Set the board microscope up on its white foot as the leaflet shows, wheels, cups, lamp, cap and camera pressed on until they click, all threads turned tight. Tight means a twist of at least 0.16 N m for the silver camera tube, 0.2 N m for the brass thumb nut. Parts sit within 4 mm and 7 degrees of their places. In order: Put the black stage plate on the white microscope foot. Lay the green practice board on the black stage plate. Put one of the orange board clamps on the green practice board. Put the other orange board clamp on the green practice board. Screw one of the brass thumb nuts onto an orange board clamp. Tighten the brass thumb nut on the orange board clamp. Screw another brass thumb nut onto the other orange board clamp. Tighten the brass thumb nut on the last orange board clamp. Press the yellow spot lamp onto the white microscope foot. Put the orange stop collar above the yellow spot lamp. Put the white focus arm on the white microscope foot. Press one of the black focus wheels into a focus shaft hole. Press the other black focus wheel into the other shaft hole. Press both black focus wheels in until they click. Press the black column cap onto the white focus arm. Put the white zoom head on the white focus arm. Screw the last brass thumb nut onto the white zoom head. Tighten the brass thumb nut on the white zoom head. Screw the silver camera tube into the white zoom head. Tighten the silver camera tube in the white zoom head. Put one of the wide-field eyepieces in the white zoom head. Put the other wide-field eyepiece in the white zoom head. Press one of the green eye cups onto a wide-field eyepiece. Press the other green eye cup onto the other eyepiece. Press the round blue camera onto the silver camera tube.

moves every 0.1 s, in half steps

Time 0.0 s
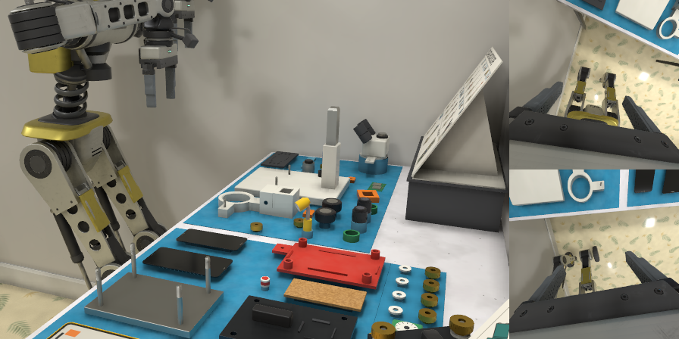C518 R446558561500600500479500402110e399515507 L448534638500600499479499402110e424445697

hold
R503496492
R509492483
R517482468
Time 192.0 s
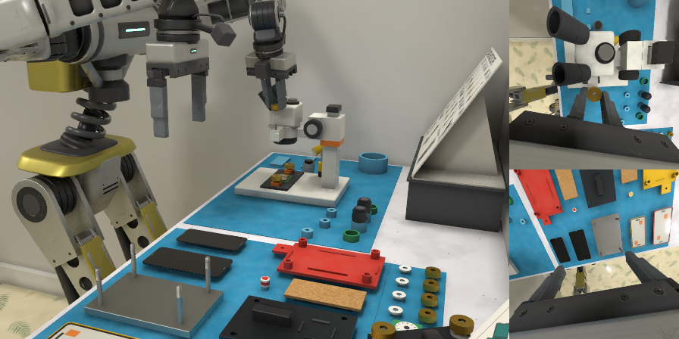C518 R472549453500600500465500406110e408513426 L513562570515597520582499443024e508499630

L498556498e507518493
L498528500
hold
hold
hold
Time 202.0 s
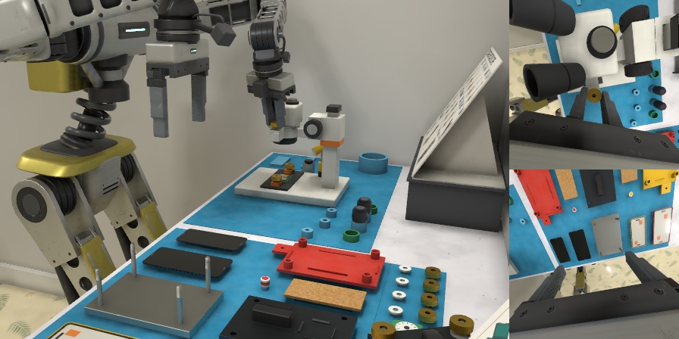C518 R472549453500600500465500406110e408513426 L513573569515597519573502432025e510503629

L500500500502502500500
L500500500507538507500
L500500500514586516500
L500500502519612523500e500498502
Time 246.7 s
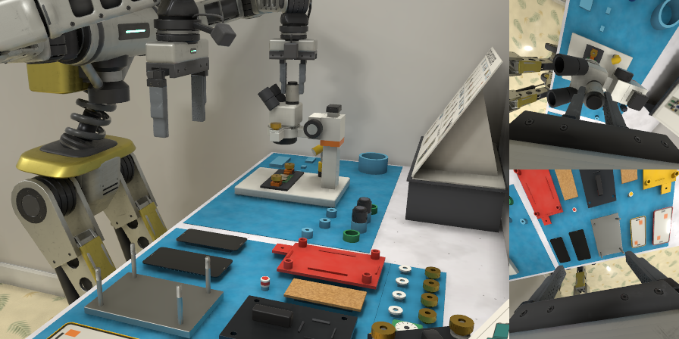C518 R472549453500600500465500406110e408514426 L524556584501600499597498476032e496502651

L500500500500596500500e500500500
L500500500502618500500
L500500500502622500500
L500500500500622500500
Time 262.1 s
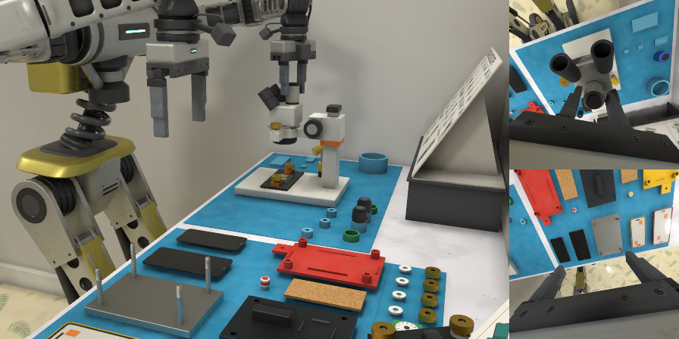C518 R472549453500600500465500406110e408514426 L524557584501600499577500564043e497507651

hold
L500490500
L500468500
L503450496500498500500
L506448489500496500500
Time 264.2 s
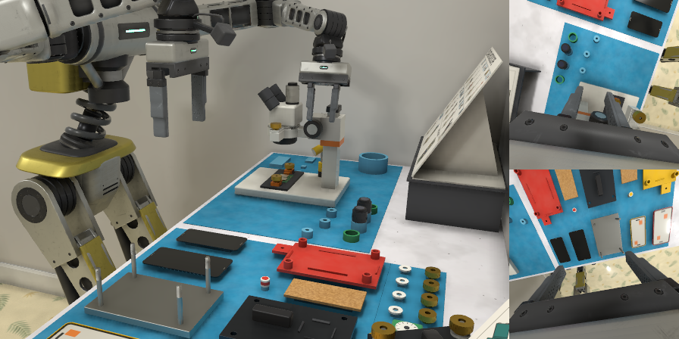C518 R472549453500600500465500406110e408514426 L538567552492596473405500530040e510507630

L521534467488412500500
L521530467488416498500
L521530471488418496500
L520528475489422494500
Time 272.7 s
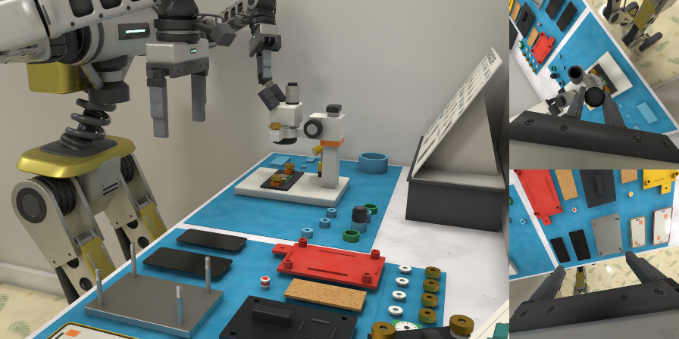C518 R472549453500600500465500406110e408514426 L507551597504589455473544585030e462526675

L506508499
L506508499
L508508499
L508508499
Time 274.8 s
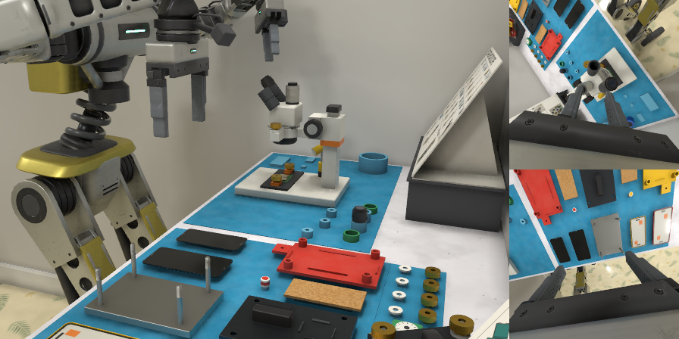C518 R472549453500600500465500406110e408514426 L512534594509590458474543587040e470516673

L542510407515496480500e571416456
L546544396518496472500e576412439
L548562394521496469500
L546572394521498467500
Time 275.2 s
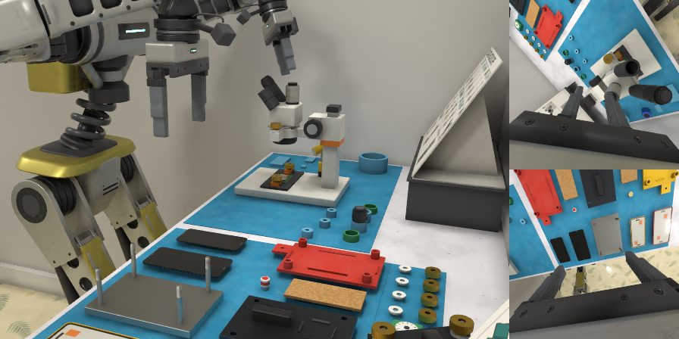C518 R472549453500600500465500406110e408514426 L520542575525592471478535591040e487498660

L548576396521496467500
L548578398523496467500
L545578400523496467500
L543578399523498467500
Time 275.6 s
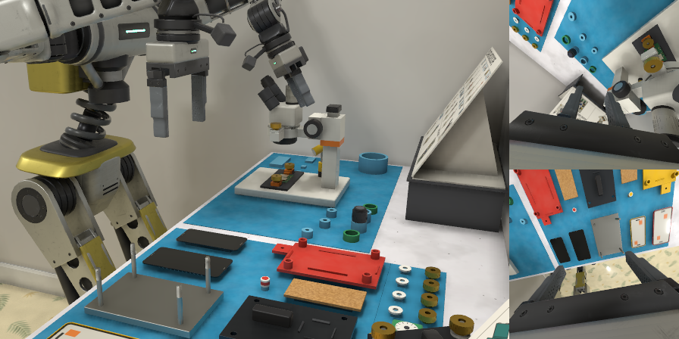C518 R472549453500600500465500406110e408514426 L531560551549586490483521596040e505489629

L543578401523498469500e543518322
L543582403523496469500e525536322
L542586407523496467500e508556329
L539592413523498469500e493580343
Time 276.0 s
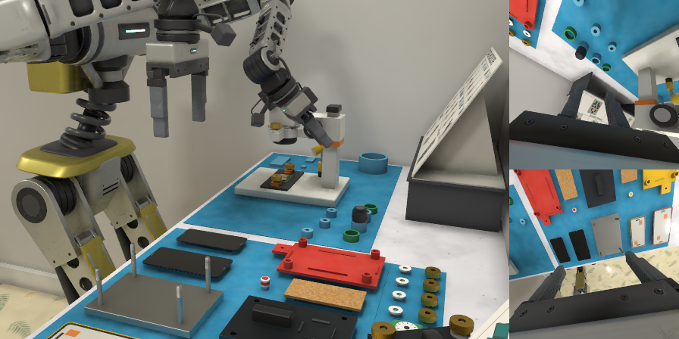C518 R472549453500600500465500406110e408514426 L540577530567574505484508598040e511496592

L536600421518498474500e485604372
L534606436513498480500e482624406
Re500498500 L533608454508500487500e482628445
L532592475505500495500e484608473
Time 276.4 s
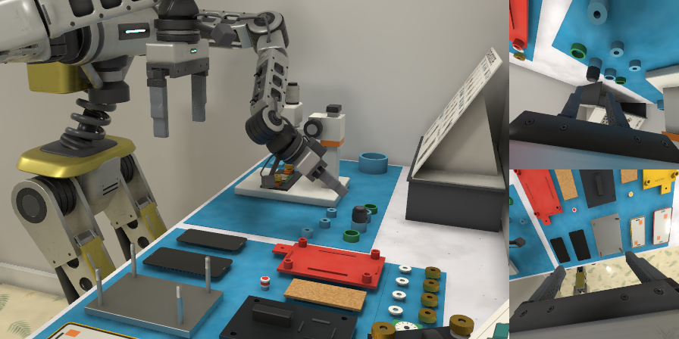C518 R472549453500600500465500406110e408514426 L547599518575565512483501599040e508519571

L533564493e490576497
L526536502e497544508
L516516504
hold
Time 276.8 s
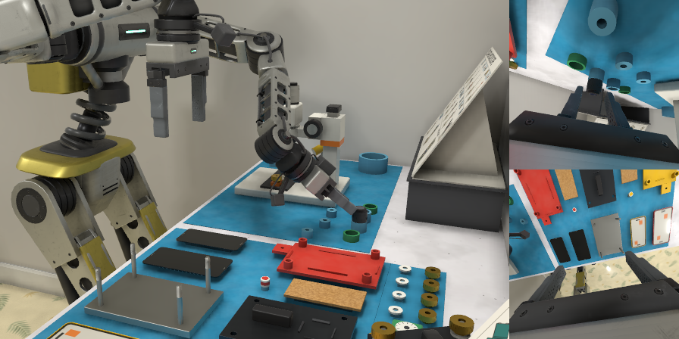C518 R472549453500600500465500406110e408514426 L552606517575564513483500599040e506530570

hold
hold
Le499492496
L500500500e496478487
Le493472479
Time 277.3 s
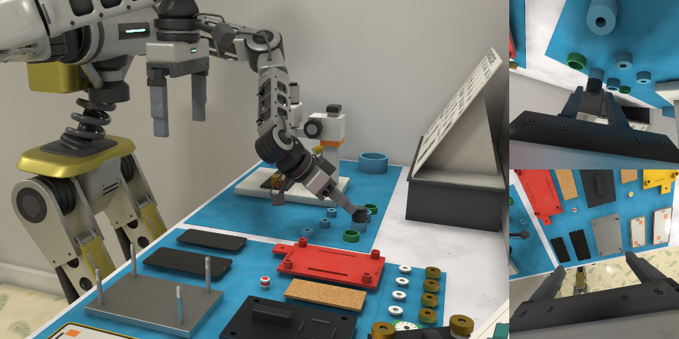C518 R472549453500600500465500406110e408513426 L552606518576564512483500599040e506528569

Le490466474
Le489472476
hold
hold
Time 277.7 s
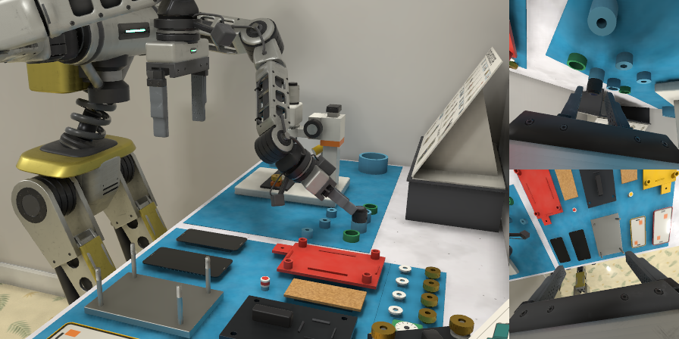C518 R472549453500600500465500406110e408513426 L552606517576564513483500599040e504523565

hold
hold
L506506501
L516512504
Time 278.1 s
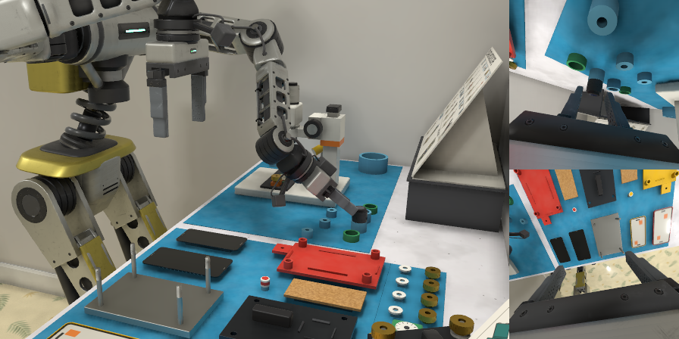C518 R472549453500600500465500406110e408513426 L553606518575564513483500599040e504524565

L523518506e503528509
L525520506e504540513
L524520504e502538514
L520516503500500498500e499530510
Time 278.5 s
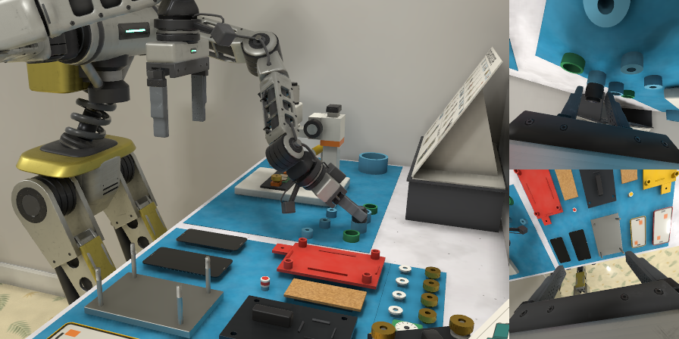C518 R472549453500600500465500406110e408513426 L557610519575564513483500599040e504531567

L514512502e497520504
L508508501500500500484e499514506
L504502501e501510506
Le501506504
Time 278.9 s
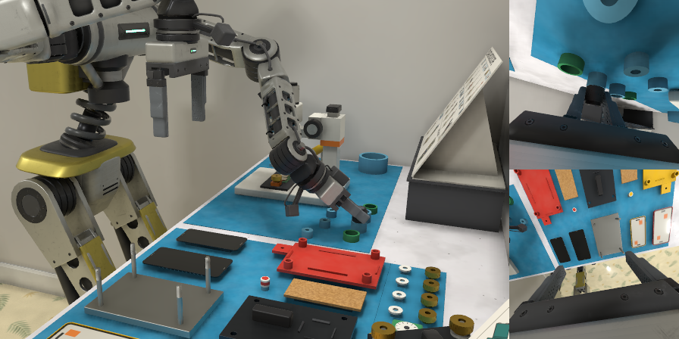C518 R472549453500600500465500406110e408513426 L559612519576564513483500599030e504534568

L500500500
L500500500
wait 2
L500478500e508492511
L500456502e517480523
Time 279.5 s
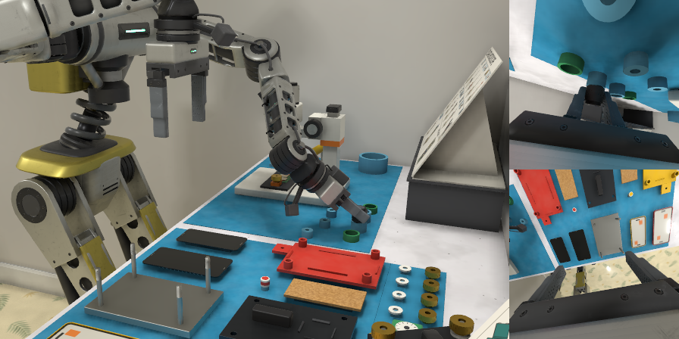C518 R472549453500600500465500406110e408513426 L559610519576564513483500599030e505534570

L495440509e524468532
L480442523500496500500
L460446549497480504500
L441452572495462509500
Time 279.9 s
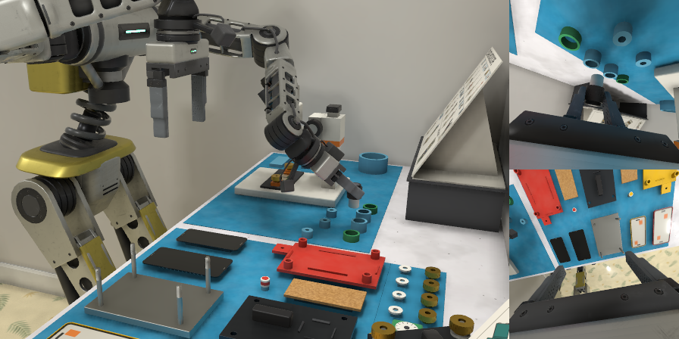C518 R472549453500600500465500406110e408514426 L555598524574565516478501597030e510526577

L430448587490440515500e518466541
L426440590485420518500e513458532
L425432584481410517500
Re498500500 L426428578480408515500e510450542
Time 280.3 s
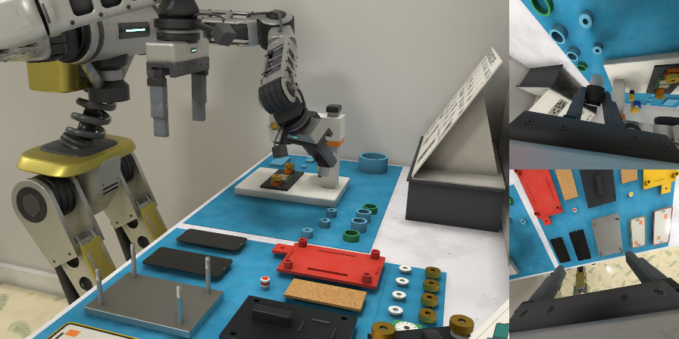C518 R472549453500600500465500406110e408513426 L540586542551576541432506573030e513518586

L428426574476406511500e505420547
L431420568475406506500e498404554
L432418565475406502500e492408570
L432420563476406498500e487426585
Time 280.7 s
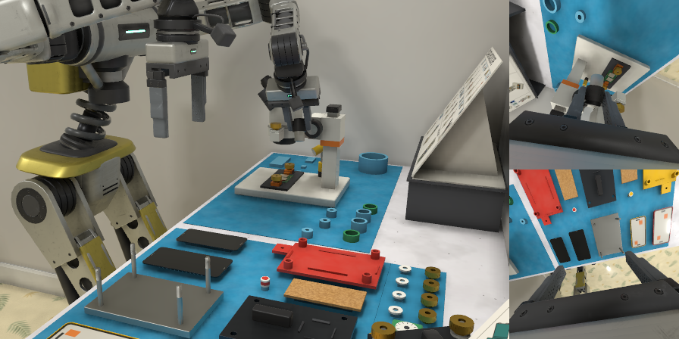C518 R472549453500600500465500406110e408514426 L525569557516586548402510514030e513500599

L432420561475404492500e483444601
L434420561475406488500e475456610
L436420561480406487500e467462612
L436424563482410485500e455464611
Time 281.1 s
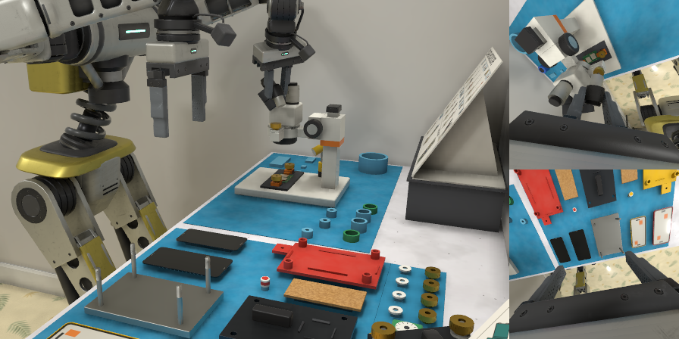C518 R472549453500600500465500406110e408513426 L511552569495594535416515448030e508490621

L435434567488426484500e450474606
L437448569494446489500
L451480559497468493500
L467512544498484498500
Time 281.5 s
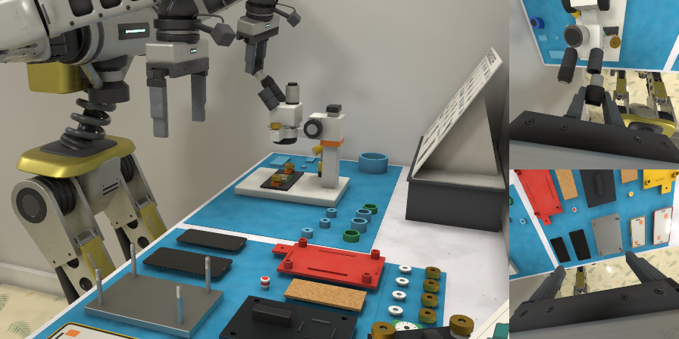C518 R472549453500600500465500406110e408513426 L498542583492597525445516418030e498487641

L490530523
L507532505
L510522498
hold
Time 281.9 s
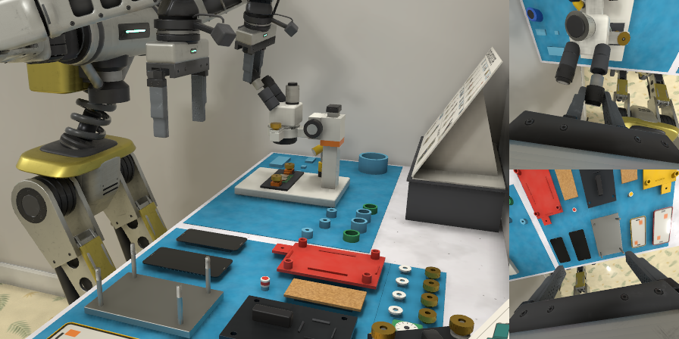C518 R472549453500600500465500407110e408513426 L498548586491596525447516417030e498491644

L500500500
hold
hold
L502502498
L504504499
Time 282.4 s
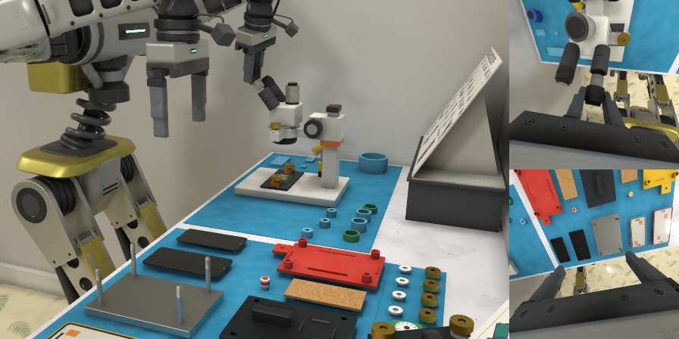C518 R472549453500600500465500406110e408513426 L498548586491596525447516417030e498491644

L506506499
L507506497
L507506497
L507508497
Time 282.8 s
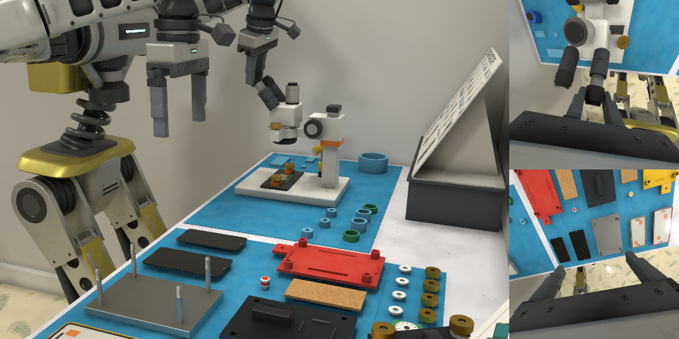C518 R472549453500600500465500406110e408513426 L499549585491596525447516417030e499491643

L506508499
L506508499
L507508497
L507508497
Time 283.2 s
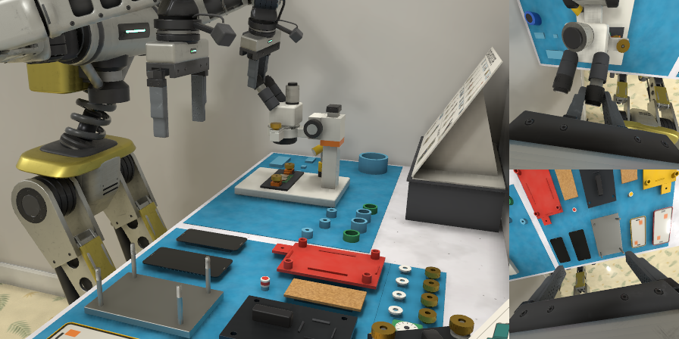C518 R472549453500600500465500406110e408513426 L501551585491596525447516417030e499492643

L507508497
L506508499
L504508499
L504506499
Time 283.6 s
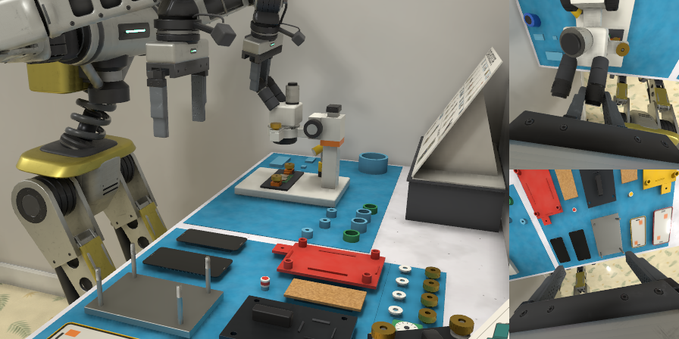C518 R472549453500600500465500406110e408513426 L502553584491596525447516417030e500493642

L504504499
hold
hold
L500502500500500500511
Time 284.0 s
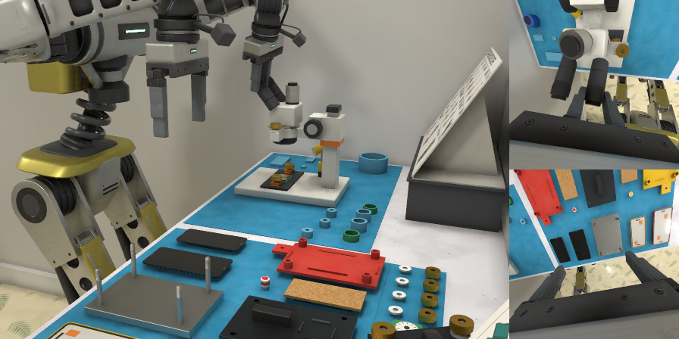C518 R472549453500600500465500406110e408513426 L503554584491596525447516417030e500493642

hold
hold
hold
L501488496
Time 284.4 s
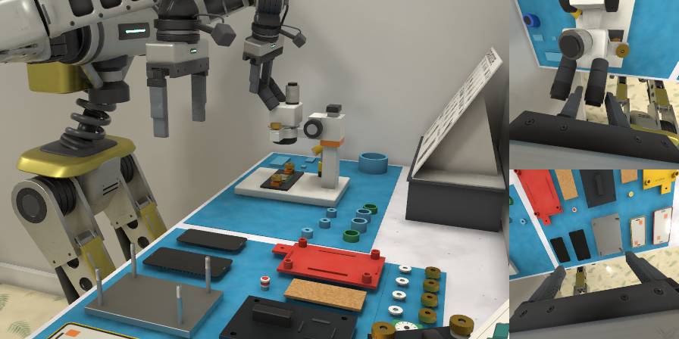C518 R472549453500600500465500406110e408513426 L503554584490596525447516417041e500493642

L503468492
L509454481e499472482
L515454470500498498500
L524474447497496495500
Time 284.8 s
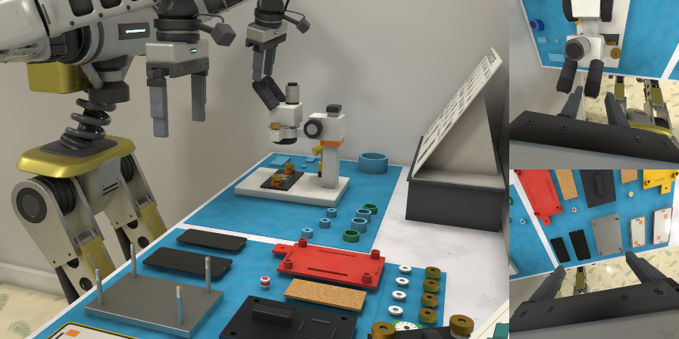C518 R472549453500600500465500406110e408513426 L505545579491597524448516416041e500488638

L538506423493492493500
L546540408490486486500
L549568404485478480500
L548586408482472473500e528520437
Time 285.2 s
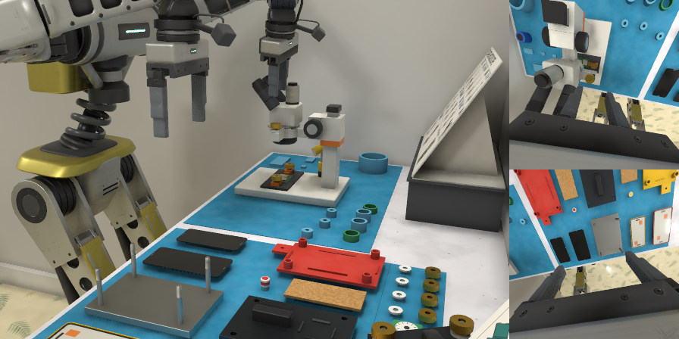C518 R472549453500600500465500406110e408513426 L515555560500599516461514409041e507488624

L547594414480472469500e524522437
L545596416481472467500e522526433
L542598419483472467500e521536426
L542600421485470467500e517542414
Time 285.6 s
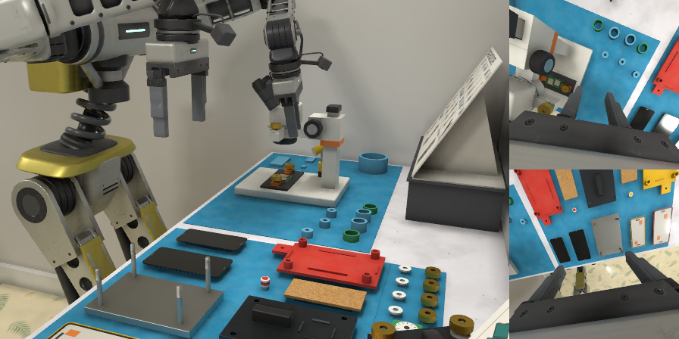C518 R472549453500600500465500406110e408513426 L524575543520598506483510402041e512494609

L544600422485470465500e512548409
L544598420487472466500e503554397
L544594420489472466500e494564392
L547586416493474467500
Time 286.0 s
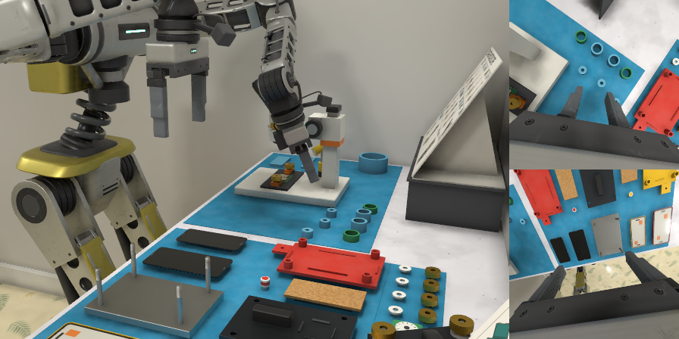C518 R472549453500600500465500406110e408514426 L534595526542591506506504400041e513506587

L550578412495476469500
L552564413495482477500
L551552419496490487500e457590423
L545542442e463582450
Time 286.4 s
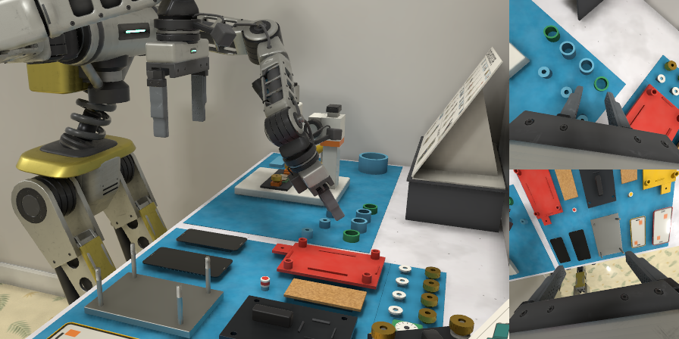C518 R472549453500600500465500406110e408513426 L543606510553584509517500401041e505524566

L534536473500500498500e473564476
L523526493e485538492
L510514501e496518499
hold
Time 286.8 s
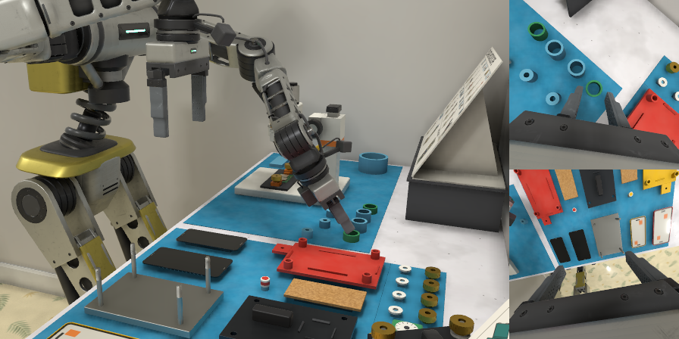C518 R472549453500600500465500406110e408513426 L548612506553584509517500401041e501533563

hold
L502500500
hold
hold
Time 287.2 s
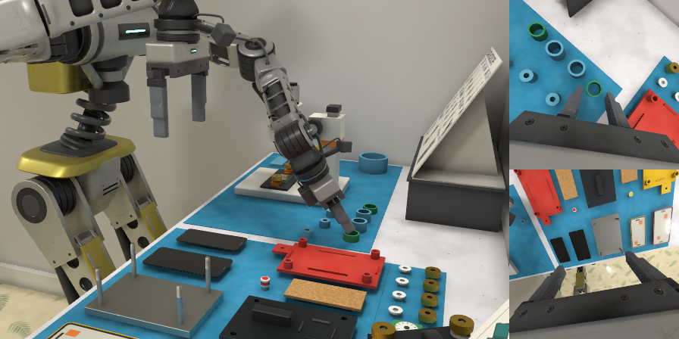C518 R472549453500600500465500406110e408514426 L549612506554584509517500401041e501533563

L508510501
L514520502
L518524503
L516522502
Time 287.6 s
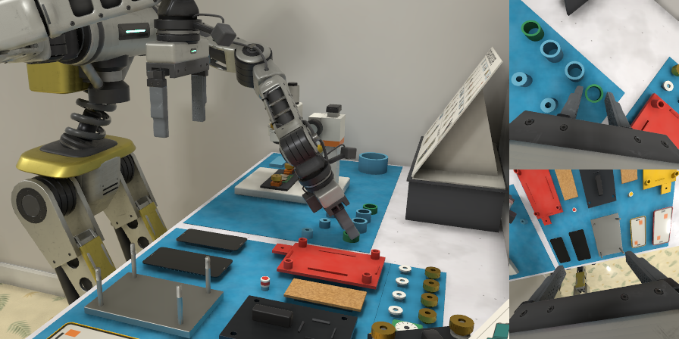C518 R472549453500600500465500406110e408514426 L552616507553584509517500401041e499536562

L512516500
L506512501498500498485
hold
L502500500500500500500
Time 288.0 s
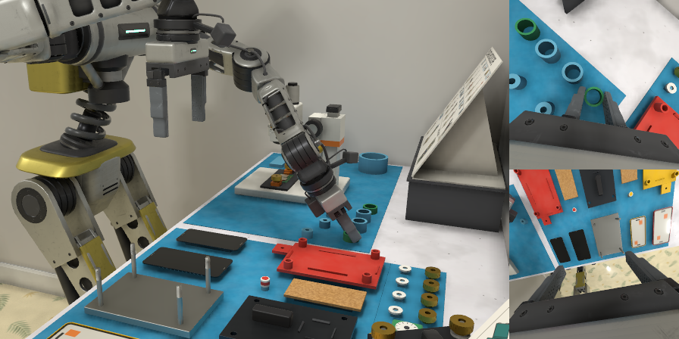C518 R472549453500600500465500406110e408513426 L553617507554583509517499401032e498539561

hold
L500500500
L500500500500500500493
L500500500500500500504
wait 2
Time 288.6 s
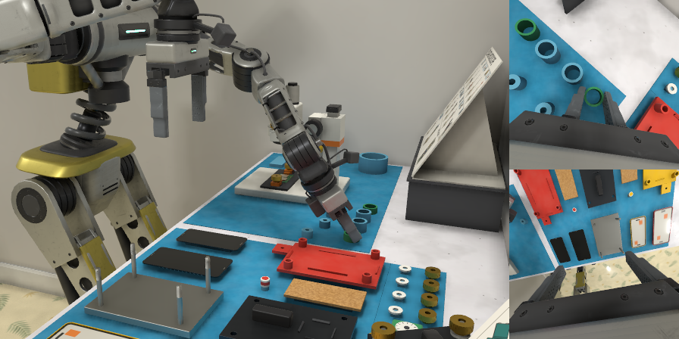C518 R472549453500600500465500406110e408514426 L553617507554584509517500401032e498539561

hold
L497480504
L494458511500502500500
L490438527502508502500
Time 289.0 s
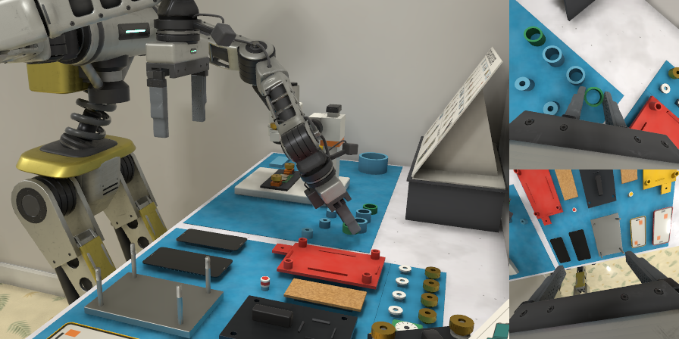C518 R472549453500600500465500406110e408514426 L552613508554584508516500401032e501535564

L479432543501516504500e556422569
L471424556503530507500
L464420565507544509500
L461416569510564512500
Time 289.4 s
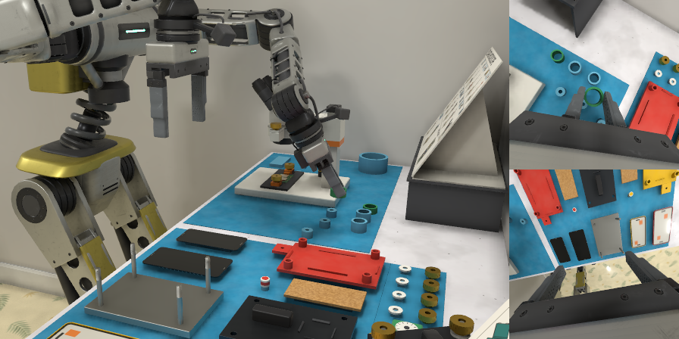C518 R472549453500600500465500406110e408513426 L546598519552586499495502400032e512518583

L457416570512578514500e519416632
L455416572516586513500e502422632
L455416572519588511500e487430624
L457418570519588509500e476442616
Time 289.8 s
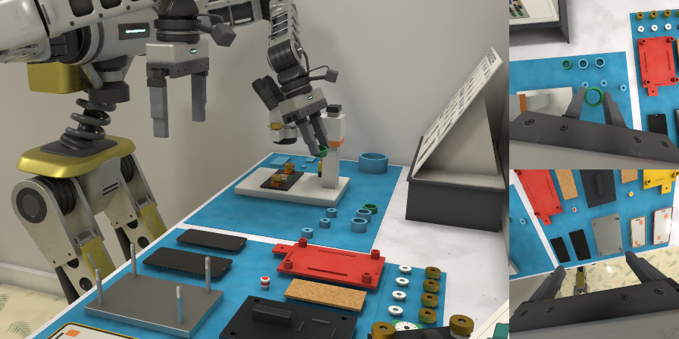C518 R472549453500600500465500406110e408514426 L536577536536591480433510426032e513501610

L457420570519586505500e470454607
L457422570518584501500e463464600
L459422571518584499500
L459420573519586497500
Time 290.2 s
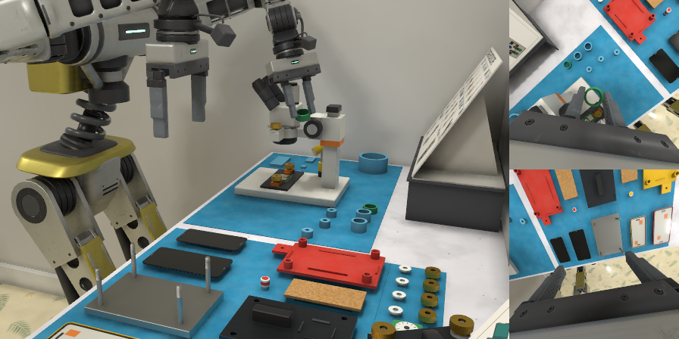C518 R472549453500600500465500406110e408514426 L527561550522594474404517480032e506494632

L458416575519588495500
L458416577518588491500
L458414579516590488500e449502573
L458416581514592486500e447508569
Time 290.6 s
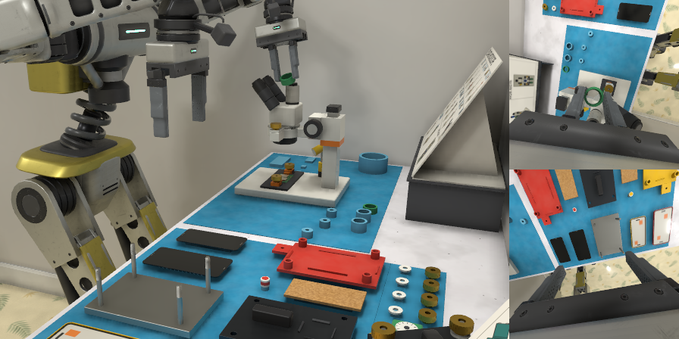C518 R472549453500600500465500406110e408514426 L518543567513596474413524543032e495493649

L458416581510592485500e448518563
L457422583509590483500e446526561
L455428584505588482500
L455446584502576484500
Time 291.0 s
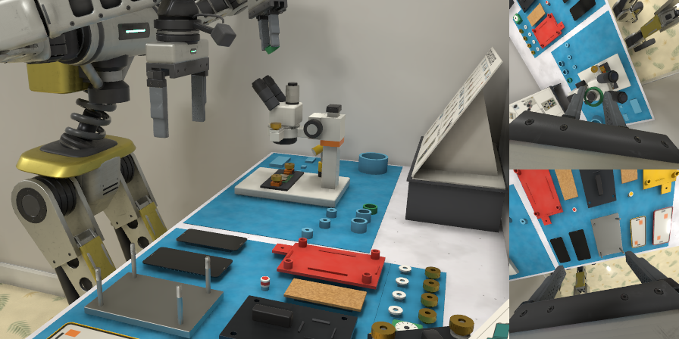C518 R472549453500600500465500406110e408514426 L508527584509595472459529587032e484499662

L458470581502560488500
L465510572499546492500
L473548559499536494500
L486578540501524496500
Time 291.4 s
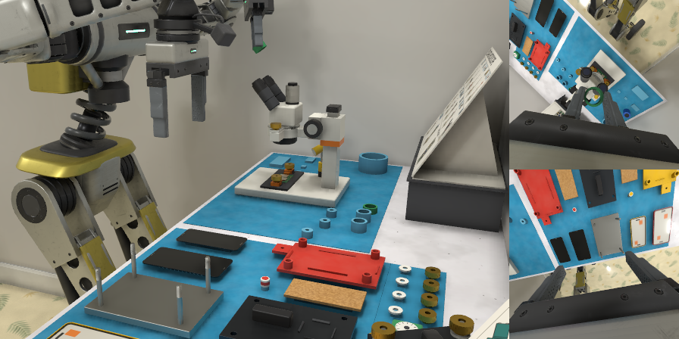C518 R472549453500600500465500406110e408513426 L501532598506595469490532594032e472512671

L496594524500514498500
L507580509
L512552500
L510524498
